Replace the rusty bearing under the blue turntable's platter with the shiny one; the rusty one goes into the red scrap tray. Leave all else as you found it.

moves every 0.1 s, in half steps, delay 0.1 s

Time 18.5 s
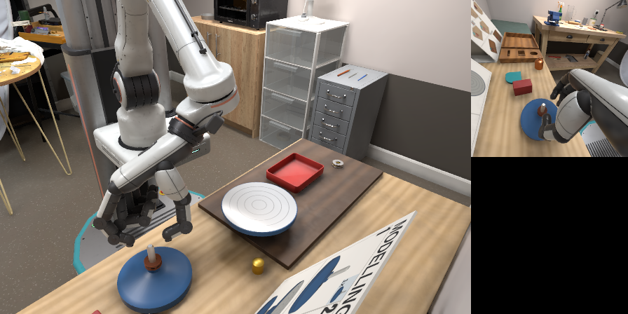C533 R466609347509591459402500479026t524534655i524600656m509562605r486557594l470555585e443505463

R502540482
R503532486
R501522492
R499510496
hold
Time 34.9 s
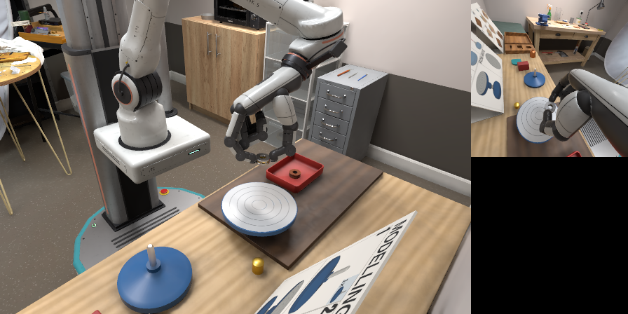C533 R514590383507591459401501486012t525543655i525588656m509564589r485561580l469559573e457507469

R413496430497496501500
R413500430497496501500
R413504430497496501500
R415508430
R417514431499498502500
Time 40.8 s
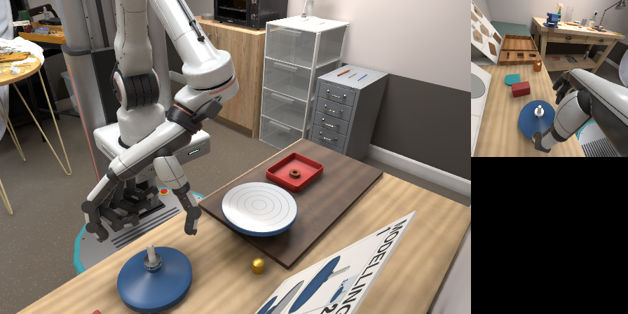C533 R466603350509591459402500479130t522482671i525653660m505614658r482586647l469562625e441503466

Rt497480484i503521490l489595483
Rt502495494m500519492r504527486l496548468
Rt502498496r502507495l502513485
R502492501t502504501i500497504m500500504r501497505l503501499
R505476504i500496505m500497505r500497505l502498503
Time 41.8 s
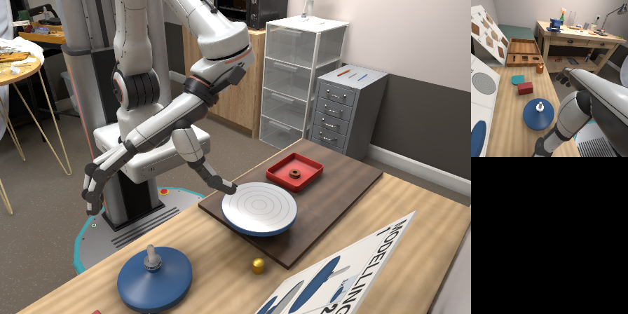C533 R476591355510591460403500474136t521454653i530679653m506680654r482680650l458674622e440502471

R584476544504482501500
R586486544504480499500
R587496547504478499500
R585506546504478499500
R583518545504480499500
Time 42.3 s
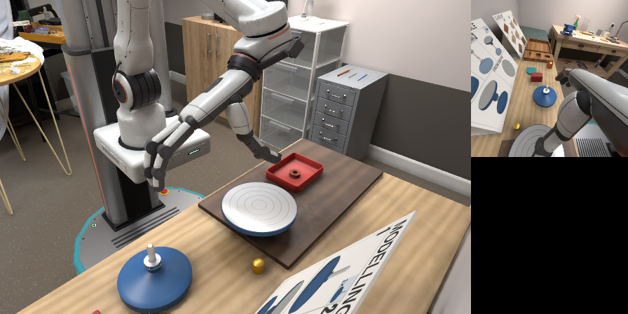C533 R499587368515592465409499458136t521454653i530678654m506679655r482680650l458674622e442502474

R578532543503484499500
R569548538503488499500
R555554531503490499500
R532548518
R512532509
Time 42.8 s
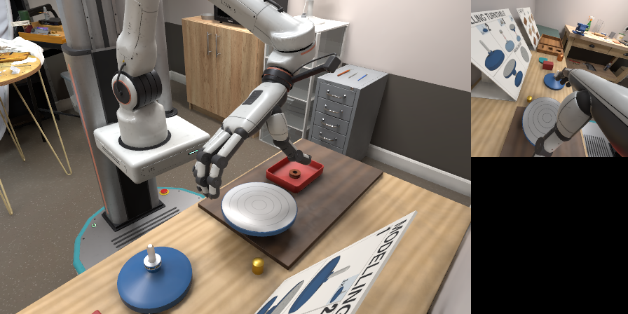C533 R518597378518593468415499448136t521454653i530678654m506679655r482680650l458674622e450504472

R501516503
hold
hold
hold
hold
hold
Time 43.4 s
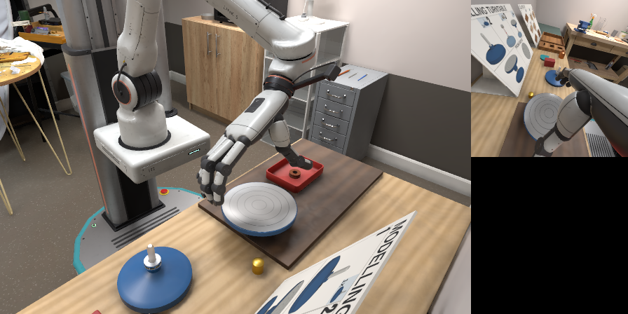C533 R519601378519593469415500447136t521454653i530678654m506679655r482680650l458674622e452505471

hold
R499516502t500503504i500497504m500497504r500496504l500499501
R499534502t500505503i500498501m500499500l501498503
R497548501t500502501i500498502m500498502r500498502l500501499
R497552501t500503501i500496503m500497502r500496504l501497504
R497546501t500510507i500492506m500494504r500496504l502494506
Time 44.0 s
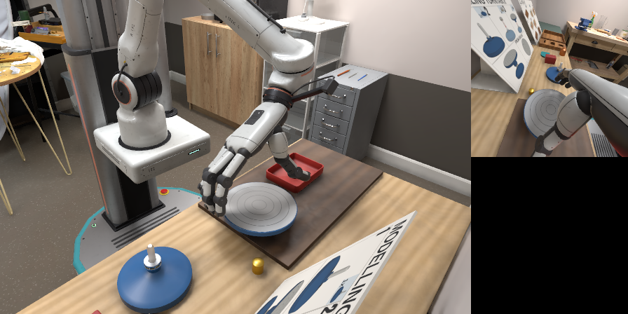C533 R519609378519593469415500447136t521457656i530676656m506677657r482676653l458673624e454506470

R498532499t500501504i500497503m500497503
R497518501t500504505i500499500m500499500
Rt501510506i500494502m500497501
Rt500498500i500500501m500499502
Rt500498499i500501500m500501500r500497503l499501499
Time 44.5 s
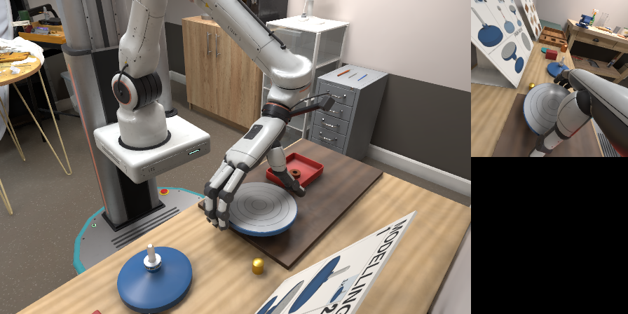C533 R519615378519593469415500447136t522468665i529667661m506671661r482672657l461664633e457507468

Rt500505503i500497502m500498501r500496503l499500500
Rt500500499i500498503m500496504r500495504l500493506
Rt500504502i500493507m500491509r500492506l500489508
Rt500506504i500492508m500490509r500488509l500487509
Rt500510507i500488509m500488509r500488508l500489507
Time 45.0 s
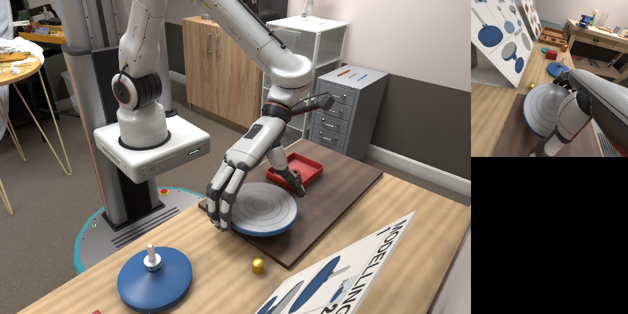C533 R519615378519593469415500447136t521468665i529665667m506665668r483664664l461654641e457507468

Rt500507505i501500500m500487508r500487507l500495503
Rt500505503i500501498m500501499r500487504l500498502
Rt500507504r500495502
Rt500511505r500503499
Rt500510502i500492503m500493503l500504497
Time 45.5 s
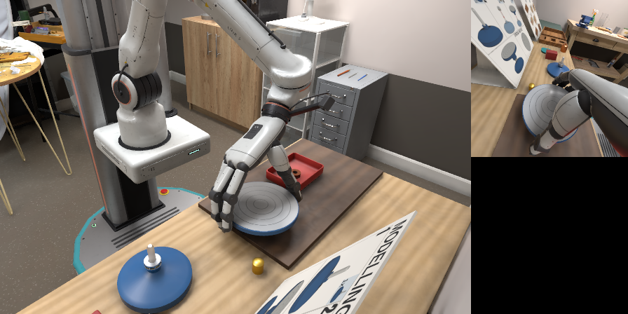C533 R519615378519593469415500447136t521478673i530664668m506660671r482650672l460646646e457507468

Rt500526504i500485506m500487505r501500500
Rt500538503i499479507m500484504r500494502
R498498499r500493502
Rt500534504i499481506r500493502
hold
Ri499481506
Rr501495501
hold
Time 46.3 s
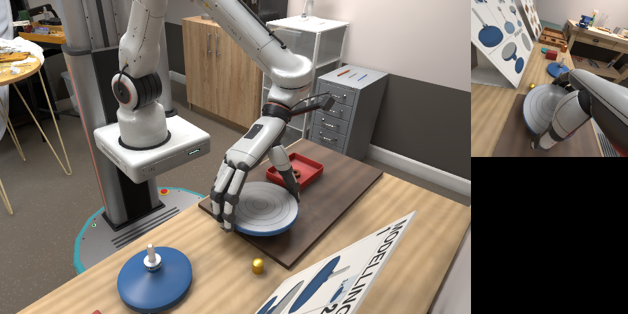C533 R519615378519593469415500447136t522486674i530659670m505656674r482651671l460650643e457507468

hold
R497492501
R497484501
R498472499
R500462500t499533503i499482505m502488502
R497460501
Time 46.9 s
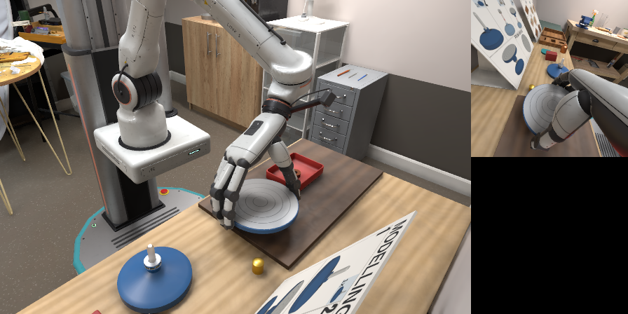C533 R519612378519593469415500447136t522487674i530660670m505656674r482652671l460650643e456506469

R497468501t498531503
R497482501
R499492502
hold
hold
R492474497
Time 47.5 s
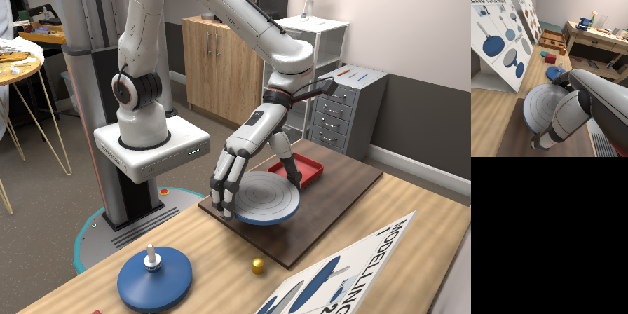C533 R519608378519593469415500447136t522487674i530660669m505657674r482652671l460650643e454506470

R486452491
R470430478500504500500
R451420465500510500500
R437420456500514500500
R429428450499516502500
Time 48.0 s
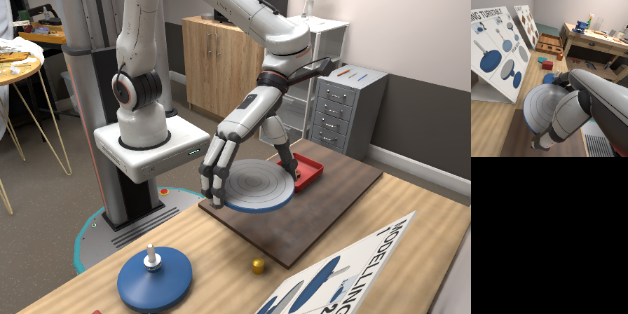C533 R513595374519593468413500450136t522487674i530660669m505657674r482652671l460650643e448504472

R423440444499518502500t497531503m502488502r501494502
R419450443497520501500
R417464442497522503500
R414476439499522504500
R412494438499520504500r501492502
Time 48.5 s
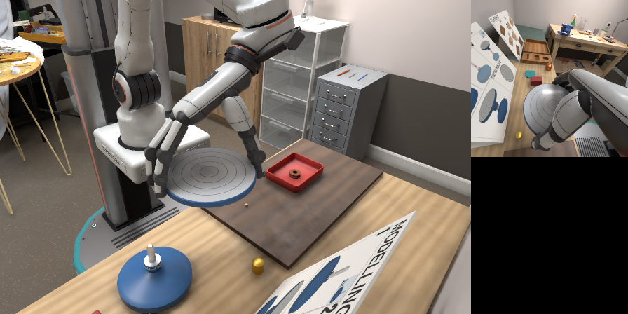C533 R492581358513593465406500466136t521488674i530660669m505657673r482653671l460650643e444503470

R411510440497516503500
R425532449497512501500
R440548461497508501500
R467550479
R489538496499502504500t500532504m502489502
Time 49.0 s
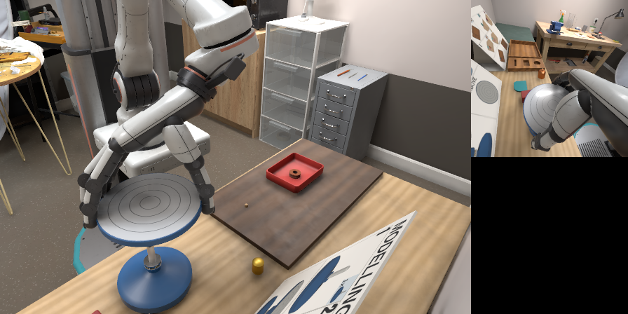C533 R471587343508593464402499478136t521487674i530660669m505657673r482652671l460650643e443505463

R501516504
hold
R499496504t500534504
hold
Rt500536504i498482506
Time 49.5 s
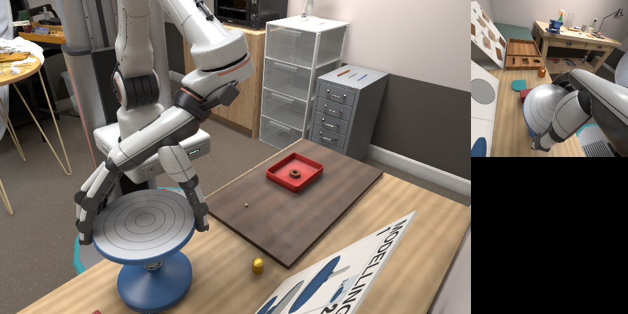C533 R469593342506593463402498479136t521487674i530660669m505657674r482652671l460650643e444505461

hold
R499496502
R499500502
R499502502
R499504502
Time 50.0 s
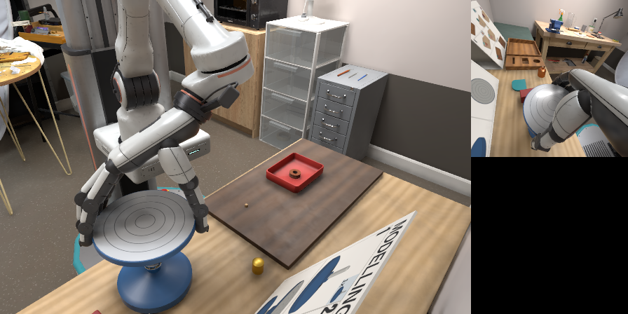C533 R469594342506593463402498479136t521487674i530660670m505657674r482652671l460650643e444506460

R499504502
R499506504
R499504504501500498500t501536504
R499504502
R497504501
